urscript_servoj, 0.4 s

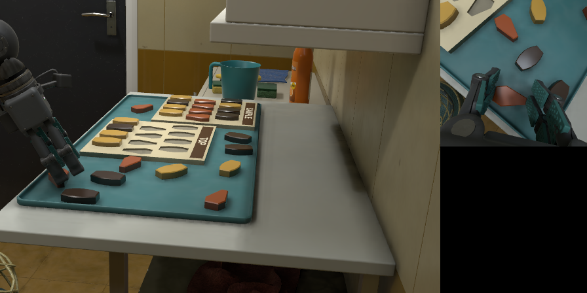R joints 145 70 42 125 99 59 17, 649 -319 40, 38 25 -89, 54 -84 0, 57. Torso joints 470. Camera 1108 -1146 390, -20 93 -32, 97 23 5
servoj([2.5263, 1.2212, 0.7404, 2.1814, 1.7264, 1.0289, 0.2884])
rq_move(125)
set_torso([0.470])

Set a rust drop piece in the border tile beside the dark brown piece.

servoj([2.5354, 1.1840, 0.7759, 2.1592, 1.8035, 1.0407, 0.2269])
rq_move(144)
